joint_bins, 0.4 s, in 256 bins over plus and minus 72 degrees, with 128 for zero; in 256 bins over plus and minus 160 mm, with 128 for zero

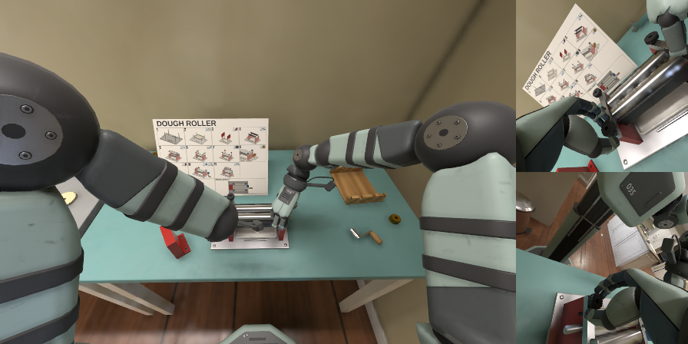R joints 130 10 21 95 -13 -62 -120, 424 -85 977, 1 1 -100, -78 62 0, 26, tips 13 20 104, 20 59 105, 6 59 105, -8 34 55. L joints 147 -6 40 132 43 11 41, 422 81 977, 0 1 -100, -98 -19 0, 27, tips 12 -20 105, 20 -59 106, 6 -59 105, -8 -34 56. Torso joints 746. Base. Camera 135 -3 1481, 70 -1 -72, -2 -100 0

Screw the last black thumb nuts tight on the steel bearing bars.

127 106 118 116 117 107 96 83 128 128 128 128 128 128 128 128 128 128 128 128 120 118 138 110 151 92 168 85 128 128 128 128 128 128 128 128 128 128 128 128 127 128 128 128
